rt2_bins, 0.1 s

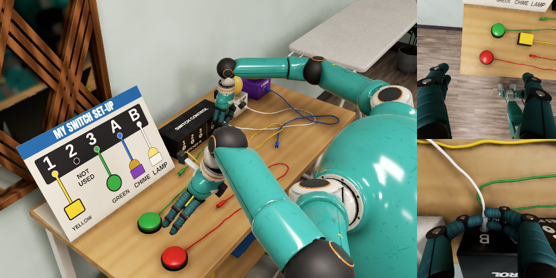R 631 -203 815, 3 0 -100, -6 100 0, 3, tips 0 -14 129, 12 5 131, -12 7 131. L 324 351 1025, 40 1 -92, 1 -100 -1, 126, tips 0 75 145, 12 -74 147, -12 -74 147. Base. Camera -132 873 1725, 49 -63 -60, -79 -61 -1

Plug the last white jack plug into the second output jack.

0 118 129 127 128 130 128 255 128 128 128 128 128 128 128 128 128 128 128 128 128 128 128 0 128 128 128 128 128 128 128 128 128 128 128 128
